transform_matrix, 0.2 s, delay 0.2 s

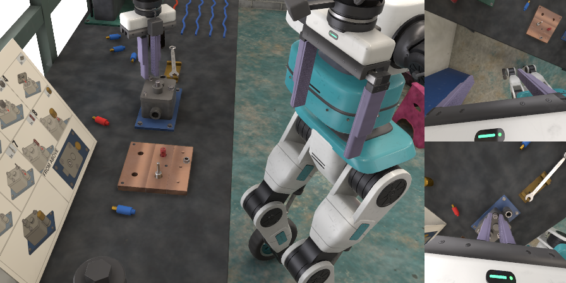R 450 -261 94, 0 0 -100, -99 -14 0, 19. L 370 310 305, 0 0 -100, 0 -100 0, 128. Base. Camera 802 740 727, -37 -68 -63, -90 44 6
right matrix: 0.139 -0.990 0.004 0.450 -0.990 -0.139 0.001 -0.261 -0.001 -0.004 -1.000 0.094; gripper: 0.019
left matrix: 1.000 0.001 0.001 0.370 0.001 -1.000 -0.001 0.310 0.001 0.001 -1.000 0.305; gripper: 0.128
base: 0.000 0.000 0.000

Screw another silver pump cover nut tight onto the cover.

right matrix: 0.738 -0.675 0.002 0.450 -0.675 -0.738 -0.005 -0.261 0.004 0.002 -1.000 0.085; gripper: 0.000
